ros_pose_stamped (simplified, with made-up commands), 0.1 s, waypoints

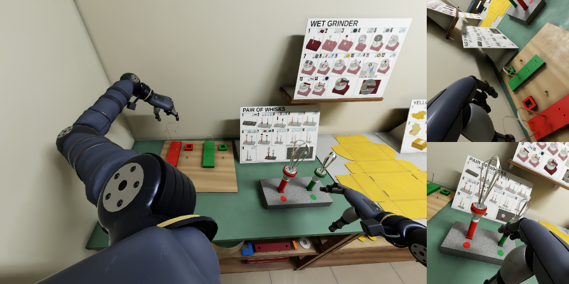R 522 111 189, -8 36 -93, 62 75 23, 96, tips 15 -12 123, 21 106 124, 4 106 125, -13 107 122, -28 104 102. L 216 758 240, 12 22 -97, -88 47 0, 49, tips 15 -3 124, 15 -90 125, 6 -44 74, -10 -40 66, -21 -39 60. Base. Head 61 42. Camera 90 74 680, 36 65 -67, 88 -48 0
right_pose: {position: {x: 0.5219, y: 0.1108, z: 0.1892}, orientation: {x: -0.316, y: -0.930, z: -0.159, w: 0.097}}
right_gripper: {position: 0.0960}
right_thumb: {thumb_x: 0.0149, thumb_y: -0.0121, thumb_z: 0.1231}
right_index: {index_x: 0.0211, index_y: 0.1057, index_z: 0.1242}
right_middle: {middle_x: 0.0040, middle_y: 0.1063, middle_z: 0.1253}
right_ring: {ring_x: -0.0125, ring_y: 0.1067, ring_z: 0.1216}
right_little: {little_x: -0.0281, little_y: 0.1044, little_z: 0.1022}
left_pose: {position: {x: 0.2157, y: 0.7578, z: 0.2400}, orientation: {x: -0.512, y: 0.849, z: 0.064, w: 0.110}}
left_gripper: {position: 0.0491}
left_thumb: {thumb_x: 0.0152, thumb_y: -0.0030, thumb_z: 0.1243}
left_index: {index_x: 0.0152, index_y: -0.0903, index_z: 0.1254}
left_middle: {middle_x: 0.0060, middle_y: -0.0439, middle_z: 0.0744}
left_ring: {ring_x: -0.0097, ring_y: -0.0402, ring_z: 0.0659}
left_little: {little_x: -0.0211, little_y: -0.0394, little_z: 0.0597}
base: {forward: 0.0000, left: 0.0000, turn_left: 0.000}
head: {pan: 1.069, tilt: 0.729}

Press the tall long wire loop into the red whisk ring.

right_pose: {position: {x: 0.5220, y: 0.1105, z: 0.1881}, orientation: {x: -0.320, y: -0.929, z: -0.158, w: 0.096}}
right_thumb: {thumb_x: 0.0149, thumb_y: -0.0120, thumb_z: 0.1231}
left_pose: {position: {x: 0.2114, y: 0.7624, z: 0.2100}, orientation: {x: -0.511, y: 0.850, z: 0.068, w: 0.110}}
left_thumb: {thumb_x: 0.0153, thumb_y: -0.0031, thumb_z: 0.1243}
left_index: {index_x: 0.0152, index_y: -0.0905, index_z: 0.1254}
left_middle: {middle_x: 0.0060, middle_y: -0.0439, middle_z: 0.0745}
left_little: {little_x: -0.0217, little_y: -0.0393, little_z: 0.0592}
head: {pan: 1.058, tilt: 0.729}
